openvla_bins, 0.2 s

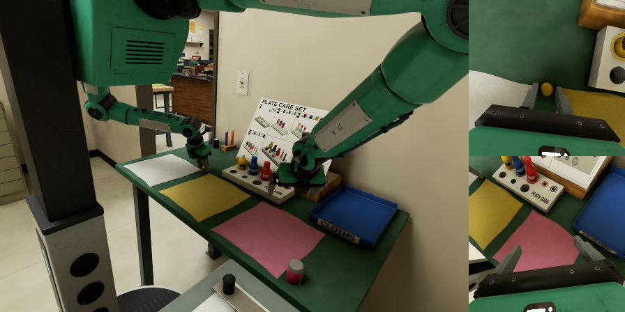R 164 103 731, -5 56 83, 100 3 4, 110. L -136 48 1135, 18 78 59, 72 30 -62, 36. Base. Camera 507, 6 -92 -38

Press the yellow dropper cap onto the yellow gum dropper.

128 128 128 128 128 128 255 127 130 129 128 128 128 83 128 128 128
